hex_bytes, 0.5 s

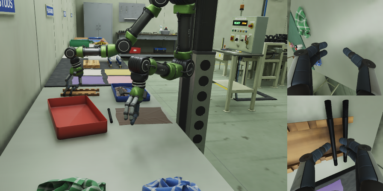R -469 451 1644, -32 95 -5, -93 -32 -16, 21, tips 0 -20 146, 12 19 147, -12 18 147. L -38 396 977, -20 77 -61, 24 64 73, 40, tips 0 29 145, 12 -28 146, -12 -28 146. Base. Camera 1316, 1 29 96, 100 -4 0

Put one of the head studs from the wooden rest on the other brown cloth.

7FE7D589F8407F77F9D51800800800800800800800800800800800800800800800AE3800800800800800800800800800800800800
